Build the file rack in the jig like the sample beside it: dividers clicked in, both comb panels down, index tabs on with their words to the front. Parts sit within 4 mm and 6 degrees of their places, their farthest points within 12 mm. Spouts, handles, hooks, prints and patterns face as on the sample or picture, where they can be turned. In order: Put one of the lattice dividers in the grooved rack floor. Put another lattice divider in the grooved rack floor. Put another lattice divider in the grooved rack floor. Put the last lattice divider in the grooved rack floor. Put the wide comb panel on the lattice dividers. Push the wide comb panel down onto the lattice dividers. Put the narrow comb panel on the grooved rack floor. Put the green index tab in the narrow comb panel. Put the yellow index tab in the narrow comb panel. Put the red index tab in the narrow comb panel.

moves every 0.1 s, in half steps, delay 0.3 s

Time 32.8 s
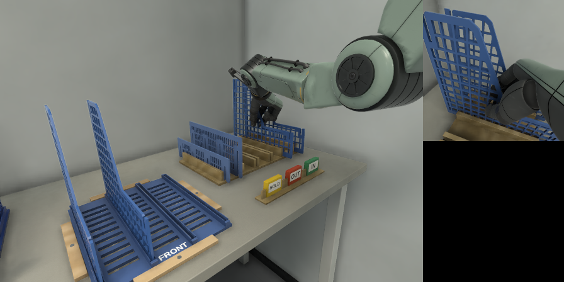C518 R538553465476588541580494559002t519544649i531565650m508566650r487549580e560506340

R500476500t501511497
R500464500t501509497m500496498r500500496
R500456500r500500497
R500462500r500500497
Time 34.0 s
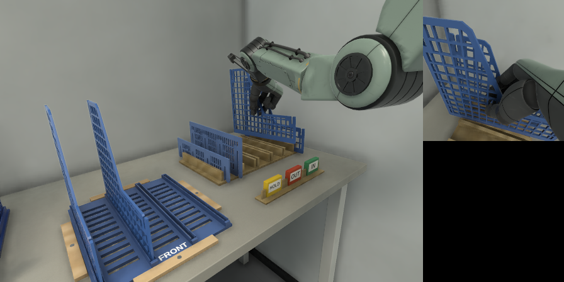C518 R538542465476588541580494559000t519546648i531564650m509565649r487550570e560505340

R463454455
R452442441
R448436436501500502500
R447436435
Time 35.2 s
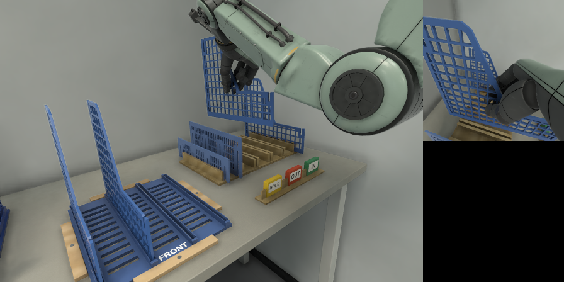C518 R511517431475587543581494558000t519546648i531564650m509565649r487551568e550510326

R432516416
R433524418
R436534421500500503500
R437542422
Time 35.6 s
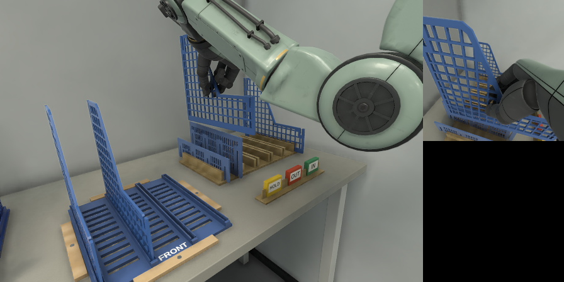C518 R498517415475587543581495558000t519546648i531564650m509565649r487551568e545511317

R441546424
R441548424500500500500
R440550425
R443550430500500503500
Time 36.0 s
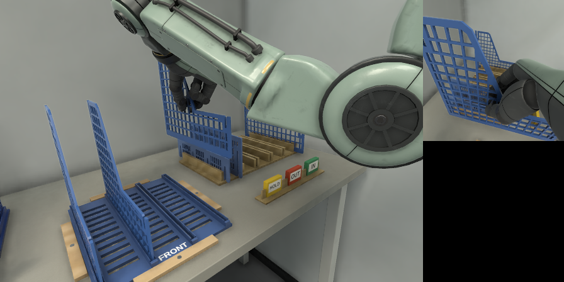C518 R481524395474586544582495557000t519546648i531564650m509565649r487551568e542512310

R456554443
R471556461498500501500t502509497r500501499
R484550480
R494540492498500501500
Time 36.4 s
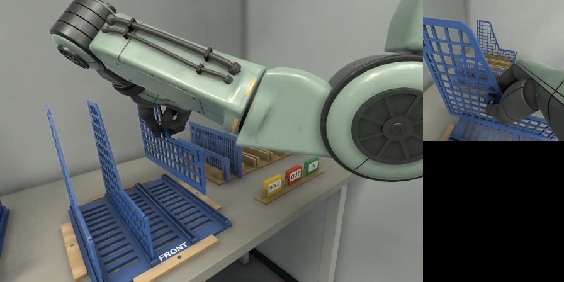C518 R470534380474586545582495557000t519546648i531564650m509565649r487551568e538512303

R499522498
hold
hold
R502498499
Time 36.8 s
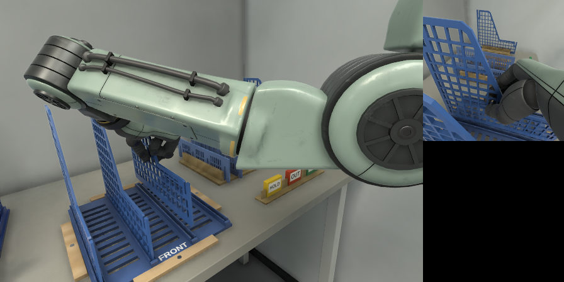C518 R464547373474586545583496556000t520546648i531564650m509565649r487552567e537512301

hold
R500502500
R502506499
R503508497501500502500
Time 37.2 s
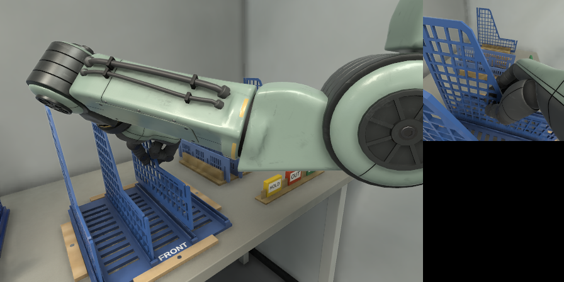C518 R464547373474586544583496556000t520546648i531564650m509565649r487552567e537512301

R503510497
R502510499
R502510499
R500510497
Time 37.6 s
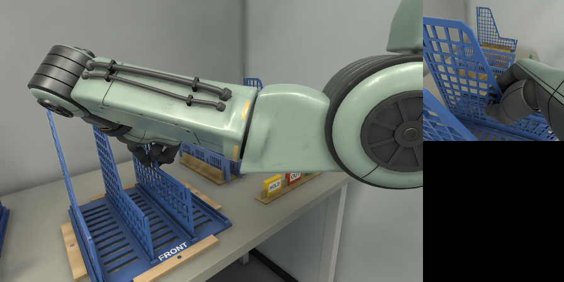C518 R464549372473585545583496556000t520546648i531564650m509565649r487552567e538512301

R502510499
R502510499
R502510499
R502508499500502500500
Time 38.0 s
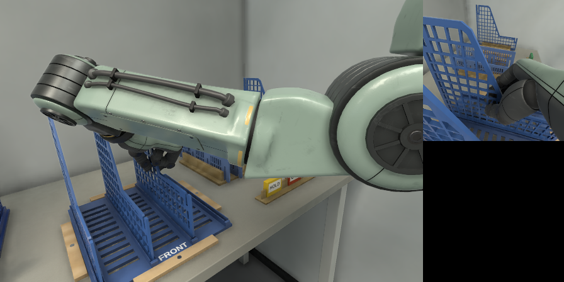C518 R464551372473585545583496556000t520546648i531564650m509565649r487552567e538512301

hold
R502498499500500500500
hold
hold
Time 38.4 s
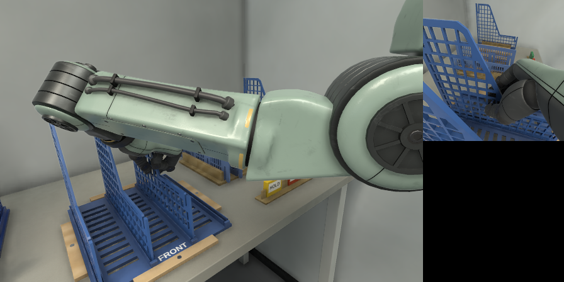C518 R464553372473585545583497556000t520546648i531564650m509565649r487552567e538512301

hold
hold
hold
R500500500t502511497i498493497m499496499
Rt502516495i497490496m499494498
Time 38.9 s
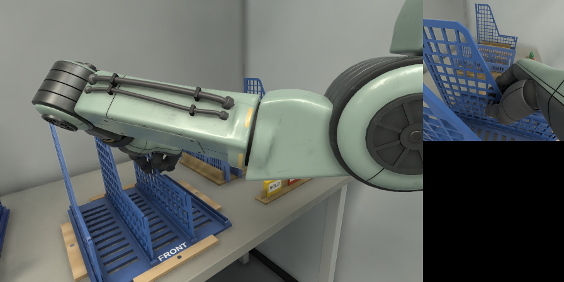C518 R464552372473585545583497556000t520546648i531564650m509565649r487552567e538512301

R500502500503500500500
R502504499
R503506497503500503500m499493497
R502506496503500503500
R502506496
hold
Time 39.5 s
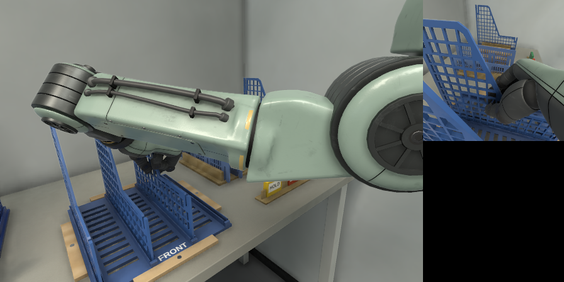C518 R464553372473584546583496556000t520547648i530564650m508565649r487552567e538512300

hold
R500504500
R500502503
R498500504
R497496505
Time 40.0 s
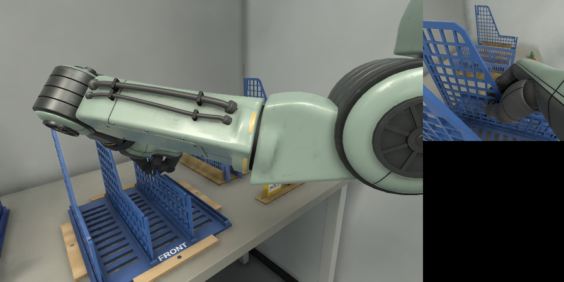C518 R464553372472583547583496556000t520547648i530564650m508565649r487552567e539513300

R497498505
hold
hold
hold
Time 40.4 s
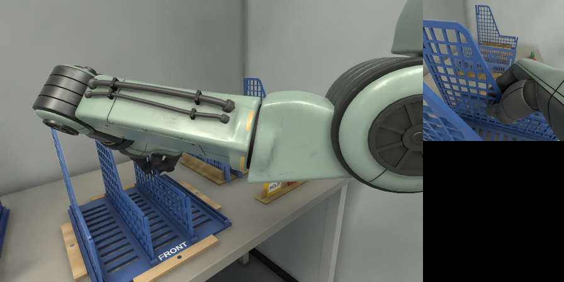C518 R464553373472584547583496556000t519546648i530564650m508565649r487552567e538512300

R502502496503500500500
R505506493
hold
hold
R502502499
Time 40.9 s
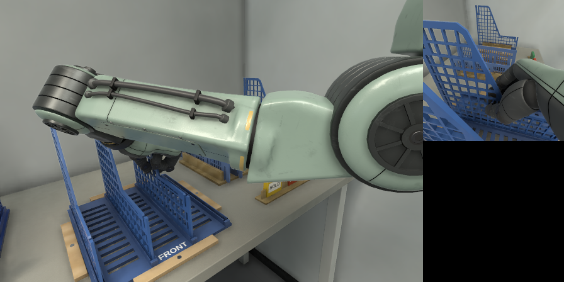C518 R464553373472583548583496556000t519546648i530564650m508565649r487552567e539512300

hold
Rt502520492i498488495m500492496
R502504499t504531486i496483492m499487493r500500501
R502508499t505534483i496481491m499485492
R502512499
R502516499t504534484
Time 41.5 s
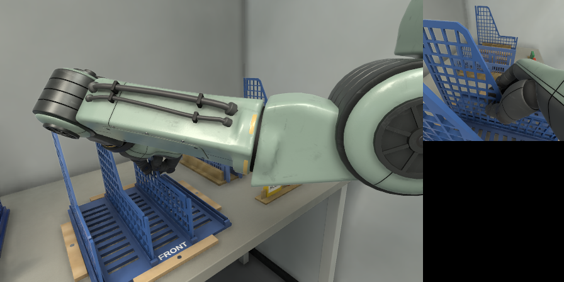C518 R464553372472583548583496556000t520547648i531564650m508565649r487552567e539513300

R500516500i491484493r500500499
R500518500
R500520500
Rt504535483i496482492m497484492
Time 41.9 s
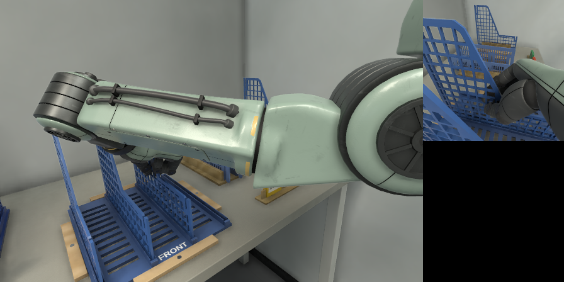C518 R464554372472583548583496555000t522547648i536562649m510564649r487552568e539513300

hold
hold
R503514500t502527488i496486494m497488494
R503508500t500509497i498495498m498496498
R503506500t499500500i499500500m499500500
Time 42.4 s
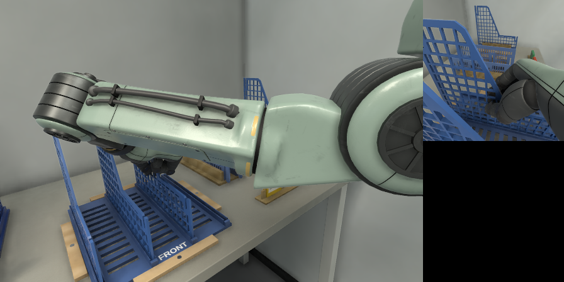C518 R464554372471582549583496556000t521548648i532564650m510565649r487552567e539513300

Rt500499500i499501500m501500500
Rm501501500
Rt500500499i500501500
R500506500t499498500i500503500m500503500
Rt498493500i500509500m500508500r500498503
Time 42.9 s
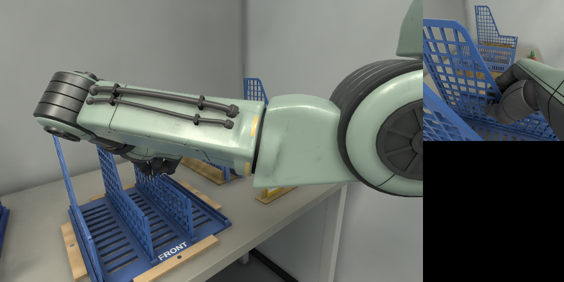C518 R464554372472583548583496556001t521545648i531565650m510566649r487552567e539513300

Rt497489500i500510499m499510500r500497507
Rt498492500i500508500m498507501r500497509
Rt499497500r500498507
R502496499r500500505
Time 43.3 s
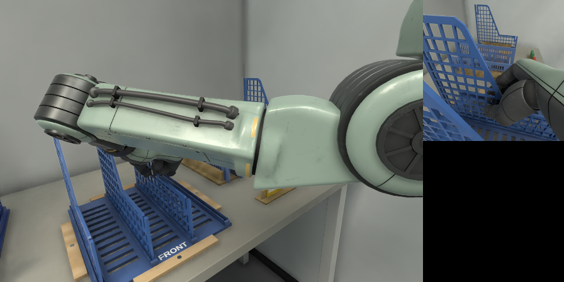C518 R464555372472583548583496556007t521543648i531569650m510569649r487551568e539513300

R508482491504500502500r500500503
R516466479505500503500r500500502
R530444468508500507500
R543430468509500508500r500500501
